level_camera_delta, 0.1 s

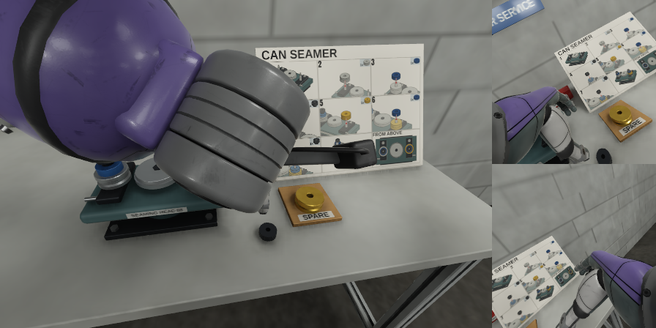R 394 115 188, -64 55 53, 66 4 75, 96, tips 15 -12 123, 21 106 124, 4 106 125, -13 107 122. L 20 225 262, 11 96 24, 10 23 -97, 71, tips 15 -4 124, 24 -90 126, 7 -90 126, -10 -40 65. Base. Camera 343, 0 59 81, 100 0 0

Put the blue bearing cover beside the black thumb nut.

R500500500500500500500 L471462522498493499501t500500500i500500500m500499500r500500500 B500500500
